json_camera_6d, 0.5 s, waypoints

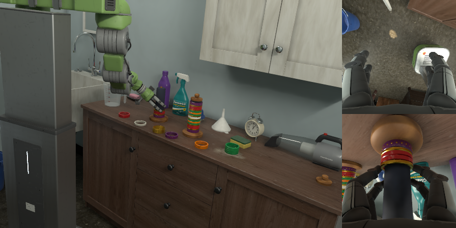R -62 -47 1922, 68 61 41, -26 -32 91, 65, tips 18 -44 147, 18 36 147, -18 32 146, -18 -32 146. L -776 -60 1844, -9 95 31, 92 20 -34, 126, tips 18 74 147, 18 -74 147, -18 -74 147, -18 74 147. Base. Camera 646, 9 -95 -31
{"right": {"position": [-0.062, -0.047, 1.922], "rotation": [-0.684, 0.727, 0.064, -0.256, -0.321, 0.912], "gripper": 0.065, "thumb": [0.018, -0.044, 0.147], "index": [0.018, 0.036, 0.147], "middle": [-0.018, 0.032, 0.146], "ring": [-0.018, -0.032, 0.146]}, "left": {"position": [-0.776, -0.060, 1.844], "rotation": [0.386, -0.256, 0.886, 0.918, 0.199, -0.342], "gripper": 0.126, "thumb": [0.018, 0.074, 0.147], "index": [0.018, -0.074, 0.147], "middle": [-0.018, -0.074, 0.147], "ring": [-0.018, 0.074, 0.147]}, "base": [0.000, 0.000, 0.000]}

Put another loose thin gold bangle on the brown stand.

{"right": {"position": [-0.061, -0.046, 1.923], "rotation": [-0.692, 0.718, 0.068, -0.248, -0.326, 0.912], "gripper": 0.064, "thumb": [0.018, -0.044, 0.147], "index": [0.018, 0.037, 0.147], "middle": [-0.018, 0.032, 0.146], "ring": [-0.018, -0.031, 0.146]}, "left": {"position": [-0.775, -0.060, 1.844], "rotation": [0.386, -0.256, 0.886, 0.918, 0.200, -0.342], "gripper": 0.126, "thumb": [0.018, 0.074, 0.147], "index": [0.018, -0.074, 0.147], "middle": [-0.018, -0.074, 0.147], "ring": [-0.018, 0.074, 0.147]}, "base": [0.000, 0.000, 0.000]}
